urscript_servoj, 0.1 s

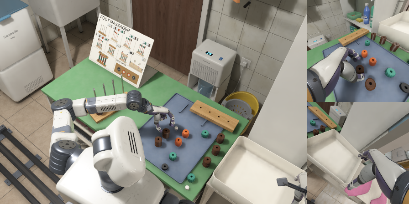R joints -33 70 76 117 86 -97 7, 355 -519 271, 0 0 -100, 100 0 0, 96, tips 15 -12 123, 21 106 124, 4 106 125, -13 107 122, -28 104 102. L joints 58 45 -65 110 72 -52 41, 513 45 84, -23 -44 -87, -89 46 0, 50, tips 15 -14 124, 24 -79 125, 6 -79 125, -10 -40 66, -21 -39 59. Torso joints 671. Base. Camera -203 -269 1186, 57 31 -76, 48 -88 0
servoj([-0.5720, 1.2149, 1.3204, 2.0343, 1.4983, -1.6985, 0.1174]) # right
rq_move(0) # right
set_thumb([0.015, -0.012, 0.123]) # right
set_index([0.021, 0.106, 0.124]) # right
set_middle([0.004, 0.106, 0.125]) # right
set_ring([-0.013, 0.107, 0.122]) # right
set_little([-0.028, 0.104, 0.102]) # right
servoj([1.0203, 0.7895, -1.1431, 1.9232, 1.2517, -0.9076, 0.7227]) # left
rq_move(123) # left
set_thumb([0.015, -0.014, 0.124]) # left
set_index([0.024, -0.079, 0.125]) # left
set_middle([0.006, -0.079, 0.125]) # left
set_ring([-0.010, -0.040, 0.066]) # left
set_little([-0.021, -0.039, 0.059]) # left
set_torso([0.671])
set_base([0.000, 0.000, 0.0000])

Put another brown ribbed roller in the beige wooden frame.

servoj([-0.5719, 1.2136, 1.3201, 2.0330, 1.4986, -1.6975, 0.1159]) # right
servoj([0.9972, 0.7840, -1.1506, 1.9149, 1.2281, -0.8838, 0.7176]) # left
set_middle([0.006, -0.080, 0.125]) # left
